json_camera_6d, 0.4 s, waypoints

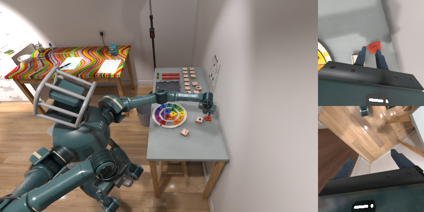R -166 321 663, 4 71 70, 53 -61 59, 110. L 352 54 1216, 22 49 84, 82 38 -43, 28. Base. Camera 967, -4 -71 -70
{"right": {"position": [-0.166, 0.321, 0.663], "rotation": [-0.849, -0.341, 0.404, 0.527, -0.611, 0.591], "gripper": 0.110}, "left": {"position": [0.352, 0.054, 1.216], "rotation": [0.533, -0.782, 0.323, 0.818, 0.378, -0.434], "gripper": 0.028}, "base": [0.000, 0.000, 0.000]}

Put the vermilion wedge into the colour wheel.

{"right": {"position": [-0.166, 0.320, 0.663], "rotation": [-0.849, -0.342, 0.403, 0.527, -0.611, 0.591], "gripper": 0.110}, "left": {"position": [0.368, 0.064, 1.219], "rotation": [0.542, -0.791, 0.283, 0.802, 0.386, -0.456], "gripper": 0.028}, "base": [0.000, 0.000, 0.000]}
